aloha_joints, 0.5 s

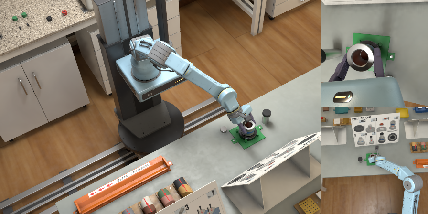R joints 12 49 43 94 105 -29 70, 709 172 67, 58 18 -79, 30 -95 0, 55. Torso joints 475. Camera 1551 -581 1649, -57 25 -78, 48 87 -8
[0.216, 0.862, 0.751, 1.636, 1.827, -0.512, 1.228, 0.77, 0.475]

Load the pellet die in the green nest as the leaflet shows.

[0.208, 0.869, 0.733, 1.644, 1.790, -0.490, 1.260, 0.64, 0.475]
